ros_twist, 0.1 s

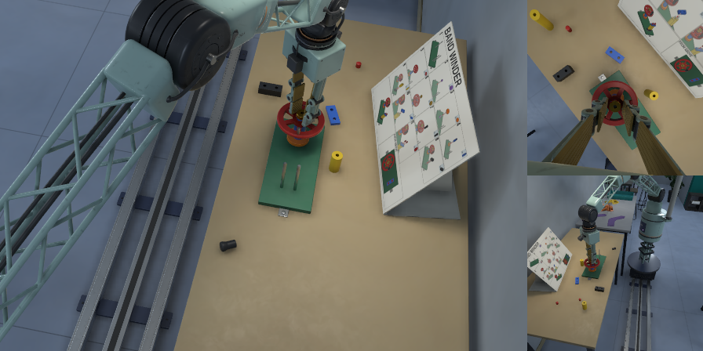R 899 539 132, 0 0 -100, 27 -96 0, 37. Base. Camera 336 -405 1331, 27 53 -80, 93 -37 7

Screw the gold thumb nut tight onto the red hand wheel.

twist: {linear: {x: 0.000, y: 0.000, z: 0.000}, angular: {x: 0.00, y: 0.00, z: -1.51}}
gripper: {position: 0.000}
cmd_vel: {linear: {x: 0.000, y: 0.000}, angular: {z: 0.00}}
